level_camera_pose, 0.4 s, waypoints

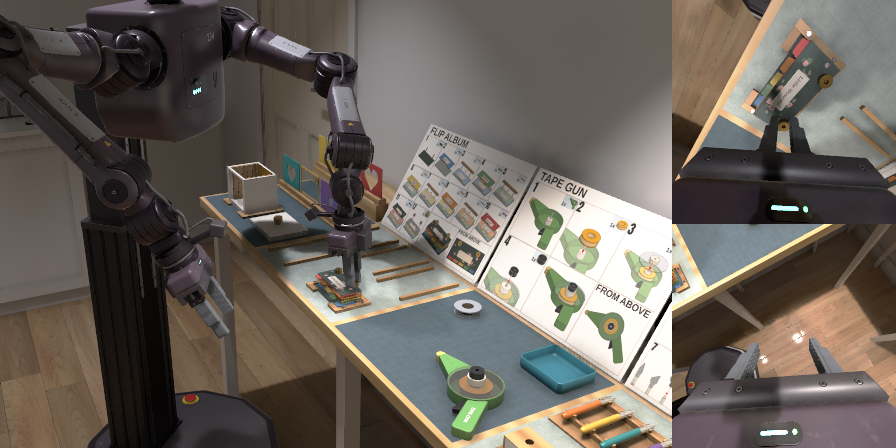R -191 626 1116, 50 87 2, 4 0 -100, 71. L 38 719 1452, 8 100 -4, 50 0 86, 15. Camera 771, 0 38 93, 100 0 0
R452656529550587502504500400071 L510680613508600496550500586015

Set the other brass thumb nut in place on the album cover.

L510680613507600495559500581013
